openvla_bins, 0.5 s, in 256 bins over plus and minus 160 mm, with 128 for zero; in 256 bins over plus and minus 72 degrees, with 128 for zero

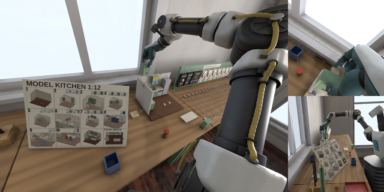R 13 -195 583, -29 83 48, -57 -55 60, 20, tips 15 23 124, 16 72 125, 7 45 62, -10 43 56, -22 42 51. Base. Head -45 30. Camera 503, 13 -79 -61

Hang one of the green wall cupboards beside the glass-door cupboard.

147 143 178 127 135 135 13 128 128 128 128 128 128 128 128 128 128 128 128 128 128 128 128 128 128 128 128
